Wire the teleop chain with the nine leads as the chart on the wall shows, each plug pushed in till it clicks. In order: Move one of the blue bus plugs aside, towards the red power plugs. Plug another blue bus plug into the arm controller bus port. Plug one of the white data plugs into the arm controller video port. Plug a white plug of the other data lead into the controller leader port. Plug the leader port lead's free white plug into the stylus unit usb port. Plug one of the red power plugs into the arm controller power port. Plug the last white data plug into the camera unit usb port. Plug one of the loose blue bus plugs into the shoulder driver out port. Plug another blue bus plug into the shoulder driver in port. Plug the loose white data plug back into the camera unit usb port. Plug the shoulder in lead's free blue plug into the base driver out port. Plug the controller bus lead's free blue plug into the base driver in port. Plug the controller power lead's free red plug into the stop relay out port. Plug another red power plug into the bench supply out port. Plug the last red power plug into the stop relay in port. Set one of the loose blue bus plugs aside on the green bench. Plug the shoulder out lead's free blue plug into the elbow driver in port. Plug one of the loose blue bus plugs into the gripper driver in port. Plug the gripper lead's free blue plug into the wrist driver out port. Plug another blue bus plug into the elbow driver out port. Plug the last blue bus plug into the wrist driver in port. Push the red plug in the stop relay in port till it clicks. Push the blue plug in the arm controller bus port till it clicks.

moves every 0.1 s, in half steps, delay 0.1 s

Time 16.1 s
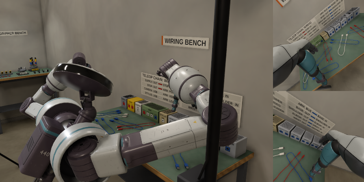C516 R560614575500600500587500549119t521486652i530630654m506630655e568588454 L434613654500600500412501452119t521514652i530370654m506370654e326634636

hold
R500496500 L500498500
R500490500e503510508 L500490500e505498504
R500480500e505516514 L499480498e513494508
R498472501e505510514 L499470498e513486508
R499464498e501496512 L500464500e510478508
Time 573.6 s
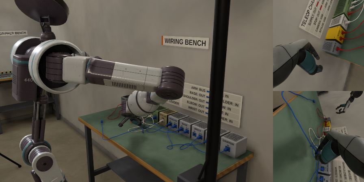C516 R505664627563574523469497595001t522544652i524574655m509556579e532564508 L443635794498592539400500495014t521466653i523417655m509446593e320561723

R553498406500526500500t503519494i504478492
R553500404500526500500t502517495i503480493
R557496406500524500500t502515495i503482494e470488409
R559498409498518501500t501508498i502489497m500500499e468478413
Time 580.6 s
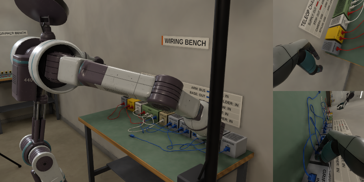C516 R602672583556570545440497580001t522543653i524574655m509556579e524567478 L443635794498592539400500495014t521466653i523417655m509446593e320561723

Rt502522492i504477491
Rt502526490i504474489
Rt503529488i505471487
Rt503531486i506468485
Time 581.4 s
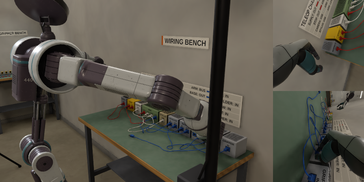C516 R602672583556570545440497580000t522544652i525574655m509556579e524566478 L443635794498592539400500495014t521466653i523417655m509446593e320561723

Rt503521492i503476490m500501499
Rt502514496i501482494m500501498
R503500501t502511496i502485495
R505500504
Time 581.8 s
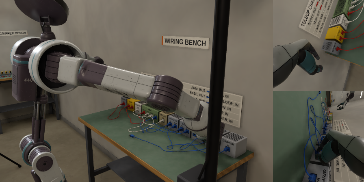C516 R602672582556569545440497580001t522544652i524574655m509557578e523566477 L443635794498592539400500495014t521466653i523417655m509446593e320561723

R506500506t502512496i502486495m500499501
R506500506
R507500503
hold
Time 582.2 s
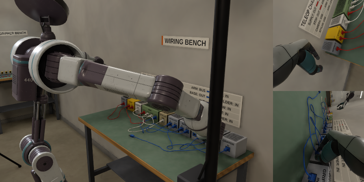C516 R603673583556570545440497580001t522543652i524573655m509556578e524567478 L443635794498592539400500495014t521466653i523417655m509446593e320561723

hold
Rt501513496
hold
Rt502516495i503484494
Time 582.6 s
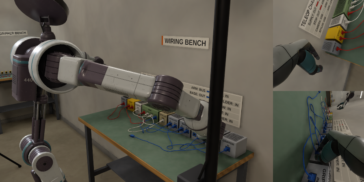C516 R603672583556570545440497580001t522543652i524573655m509556578e524567479 L443635794498592539400500495014t521466653i523417655m509446593e320561723

Rt502519494i503480493
Rt503522492i504478491
Rt503525491i504475490
Rt503522492i504478491
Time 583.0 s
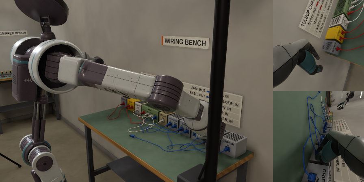C516 R603673583556570545440497580001t522543652i524573654m509556578e524567479 L443635794498592539400500495014t521466653i523417655m509446593e320561723

Rt503523492i504476491
Rt504527490i505473489
Rt505530488i506471487
hold
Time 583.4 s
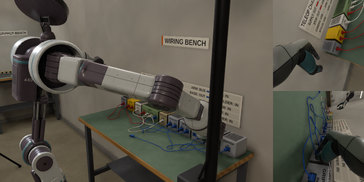C516 R603673583556570545440497580000t521544652i524572654m509556578e524567479 L443635794498592539400500495014t521466653i523417655m509446593e320561723

hold
R503500501
R504500502
R506500506
R507502507
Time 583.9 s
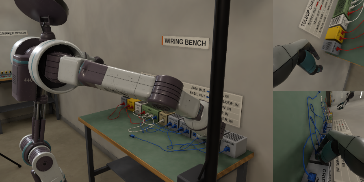C516 R603672584556570545440497580000t522543653i524573654m509556578e524567479 L443635794498592539400500495014t521466653i523417655m509446593e320561723

R507502507
hold
hold
hold
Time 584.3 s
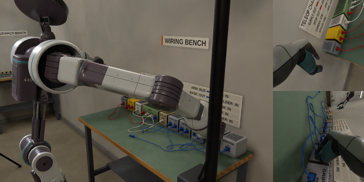C516 R604672584556570545440497580001t522543653i524573654m509556578e524567480 L443635794498592539400500495014t521466653i523417655m509446593e320561723

hold
hold
R506502506
R508502509
R511500509
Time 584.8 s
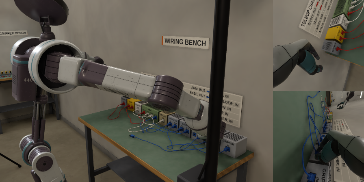C516 R604673584556570545440497580000t522543653i524573654m509556578e524567480 L443635794498592539400500495014t521466653i523417655m509446593e320561723

R511500509
R512502511
R515502512
R516502513
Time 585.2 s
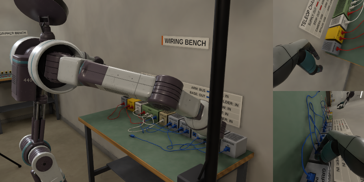C516 R605672585556570545440497580001t523543653i524573654m509556578e524567481 L443634794498592539400500495014t521466653i523417655m509446593e320561723

R519502514t502529488i506470487
R520502515
R516502513
hold
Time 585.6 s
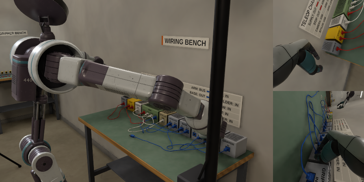C516 R605673586556570545440497580000t524543653i524573654m509556578e525568482 L443634794498592539400500495014t521466653i523417655m509446593e320561723

hold
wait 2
R509502506
R502502503e503494501
R498502501e501494497
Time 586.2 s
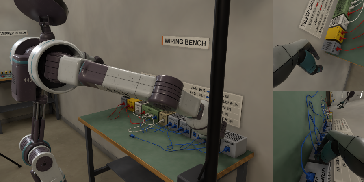C516 R605672586556570545440497580001t524543653i524573654m509556578e525568482 L443634794498592539400500495014t521466653i523417655m509446593e320561723

R496502498
R496502498
hold
Rt503523491i505475490
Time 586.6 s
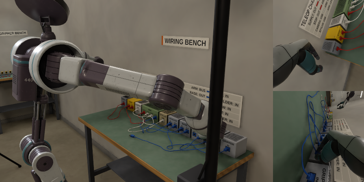C516 R605673585556569545440497580001t522543652i524573655m509556578e525567481 L443635795498592539400500495014t521466653i523417655m509446593e320561723

hold
Rt502519493i502480492
Rt499506498i497492497
R496500498t499500500i497500500
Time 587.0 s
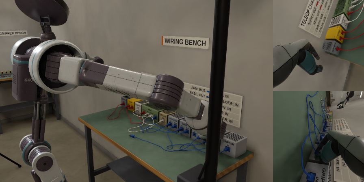C516 R605673585556569545440497580001t522543652i525573655m509556578e525567481 L443635794498592539400500495014t521466653i523417655m509446593e320561723

Rt501499500i500501500
hold
Rt500499500i499500499
Rt500497500i499502499
Rt500493500i499506499m500498503
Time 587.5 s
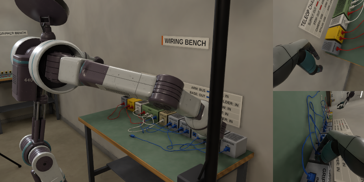C516 R605673585556569545440497580004t522541653i524576655m509556578e525567481 L443635794498592539400500495014t521466653i523417655m509446593e320561723

Ri499507500m500499505
Ri499505500m499499511
R497498499m499500510
R488486493499500503500t500499501m500498505
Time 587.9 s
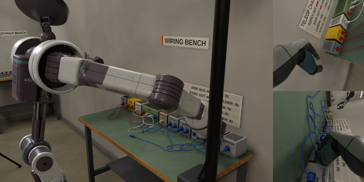C516 R605673585556569545440497580013t522535653i523582654m509554584e525567481 L443635794498592539400500495014t521466653i523417655m509446593e320561723

R475472485m500500503
R463462477500498500500m500501503
R448462477500492500500i500499501m500501502
R433468494500480500500m500501502
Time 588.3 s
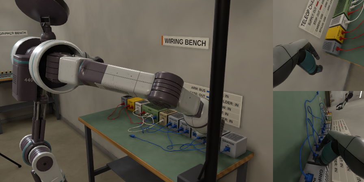C516 R600668582556570545440497580014t521533654i523583654m509553591e523563475 L444635795498592539400500495014t521466653i523417655m509446593e320561723

R421476515499468503500i500499500
R405484538499454503500
R393488553499444503500e514484524
R388490559498440501500e521484539
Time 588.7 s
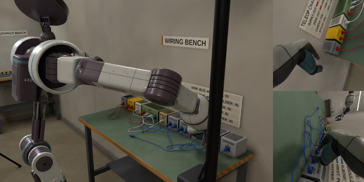C516 R584662584546570555425497566014t521533654i523582655m509554593e521558470 L443635794498592539400500495014t521466653i523417655m509446593e320561723

R387490562498438501500e524488549
R385490561498438501500e525492558
R386492563498438501500e527492569
R384498564498438501500e531494578
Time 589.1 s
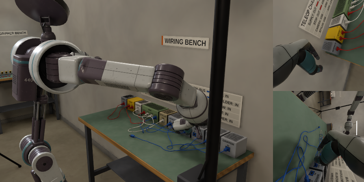C516 R560660596520570569405498530014t521534654i523582655m509554593e525556478 L443634794498592539400500495014t521466653i523417655m509446593e320561723

R385502566497438502500e531498588
R385504566497438502500e530500598
R387500569498438501500e527498607
R382506568498436501500e525502619
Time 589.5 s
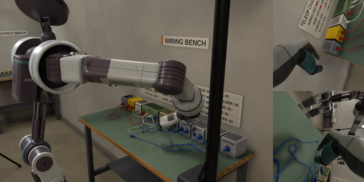C516 R535660609490571570401498488014t521534654i523582655m509554593e530555494 L444635794498592539400500495014t521466653i523417655m509446593e320561723

R383508567498438501500e519506625
R387508569498440501500e512506632
R392510566498442501500e506506634
R404510558500448500500e498508622
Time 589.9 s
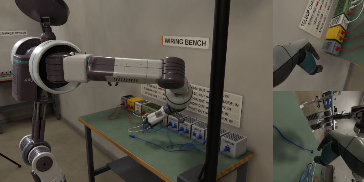C516 R510661621462571559415498447014t521534654i523582655m509554593e534555518 L443635794498592539400500495014t521466653i523417655m509446593e320561723

R420508547500458500500e494506601
R443502534500470500500
R460504520498480501500
R480504509
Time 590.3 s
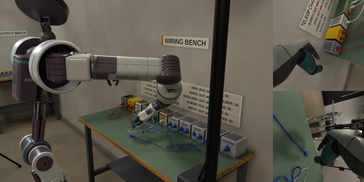C516 R492663630445571545435498424014t521534654i523582655m509554593e533556539 L443635795498592539400500495014t521466653i523417655m509446593e320561723

hold
hold
hold
R500520500502498499500
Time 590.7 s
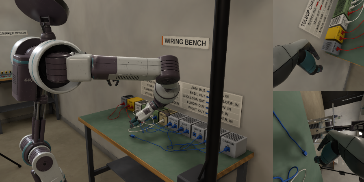C516 R489663631444571542438498422014t521534654i523582655m509554593e532557542 L443635794498592539400500495014t521466653i523417655m509446593e320561723

R498540501502496499500
R497552502500494500500
R499548503
R499540503
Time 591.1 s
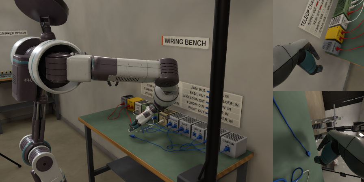C516 R489670631443571541440498420014t521534654i523582655m509554593e532562544 L443635794498592539400500495014t521466653i523417655m509446593e320561723

R500532500501500497500
R499518498
hold
hold
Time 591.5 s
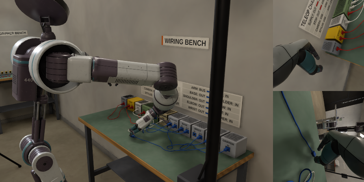C516 R489676632443571541441499419014t521534654i523582655m509554593e531566546 L443635794498592539400500495014t521466653i523417655m509446593e320561723

hold
R499506503t500501499
R498512504499498503500t500505499i500497500m500500499
R497518502499496503500t500502500i500499500m499500500
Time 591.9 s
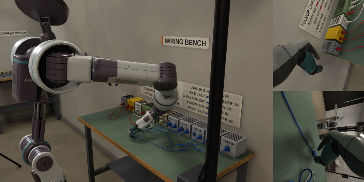C516 R489677632443571541441499420013t521534653i523582655m509554593e530566546 L443635794498592539400500495014t521466653i523417655m509446593e320561723

R498518501t500501500i500499500m499500500
R498516501t500504499i500495499m500500498
R500512500t500499500i500499500m501500500
R500510500t500499500
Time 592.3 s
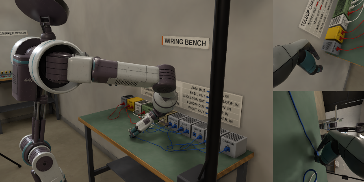C516 R488681632441570540442498418008t522538653i523578654m508554592e530569549 L443635794498592539400500495014t521466653i523417655m509446593e320561723

R500506500t500498501
Ri500502501
Rt500499501
hold
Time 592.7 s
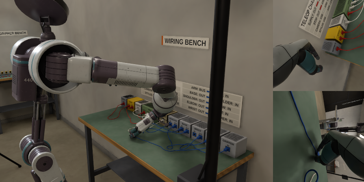C516 R489681632441570540442498419009t521537653i523579655m509554592e529570549 L443635794498592539400500495014t521466653i523417655m509446593e320561723

hold
Rt501499500i500503500
hold
Rt501498500
R499502498t500504500i500497501
R498500497t500505500
Ri500496500
R497500499t500505500i501494500
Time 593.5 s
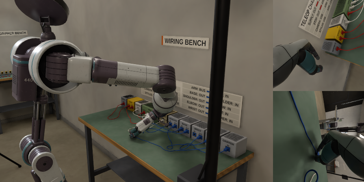C516 R489681632441570540442498419006t521539653i523577655m509554593e529570548 L443635794498592539400500495014t521466653i523417655m509446593e320561723

Rt500505500i501494500
Rt500501499i500498499
Rt501506498i501494497m500500499
Rt502511496i502489496m500499496
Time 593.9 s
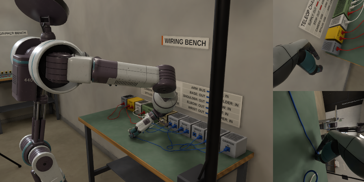C516 R488681632441571540442498419002t521541654i524575656m509554593e530569548 L443635794498592539400500495014t521466653i523417655m509446593e320561723

R501498502t501508498i501492498
R500494500t501505499i501494499m500500496
R500486500i501494498m500500496
R500478500m500500496
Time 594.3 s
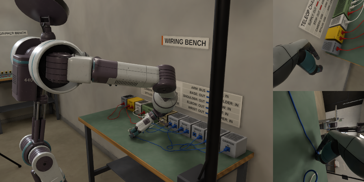C516 R488680632441571540442498419001t521542653i524574655m509554588e530569548 L443635794498592539400500495014t521466653i523417655m509446593e320561723

R500474500t501506498m500500496
R498474501
R498476501m500500496
R500480500
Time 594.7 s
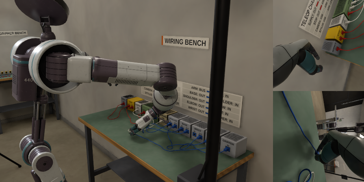C516 R488676632442571540442498419002t521542653i524574655m509554584e530566547 L443635794498592539400500495014t521466653i523417655m509446593e320561723

R500488500
Rm500501499
R500498500
hold
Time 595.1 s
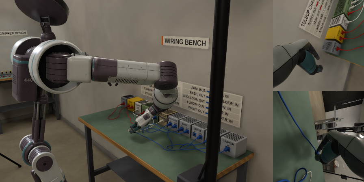C516 R488673632442571540442498419002t521542653i524574655m509554581e531565546 L443635794498592539400500495014t521466653i523417655m509446593e320561723

hold
hold
R513488494500508500500t501509498i501492498
R524476489500518500500t501510497i501491497m500501499
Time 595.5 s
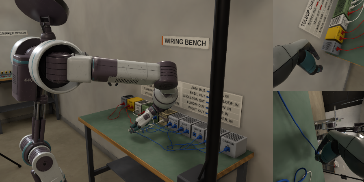C516 R488673632441571540442498419002t521542653i524574655m509555580e531565546 L443635794498592539400500495014t521466653i523417655m509446593e320561723

R534472482500536500500t502511497i502489497
R531478479500548500500t501510497i501490497e511480406
R530482477500558500500t502512497i502488497m500500499e508482391
R528482481502562499500t502514496i502486496e503484387
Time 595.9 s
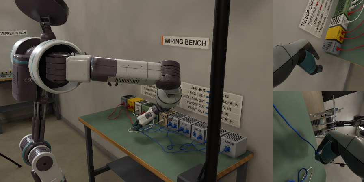C516 R494668630452571551426498433002t521542653i524574655m509556579e533561533 L443635794498592539400500495014t521466653i523417655m509446593e320561723

R526486482503564501500t502517495i503483494e496490384
R528488481501564502500t502519494i503481493e493492389
R536488478501566502500t503521493i504479492e488492392
R545488477502566499500t504522492
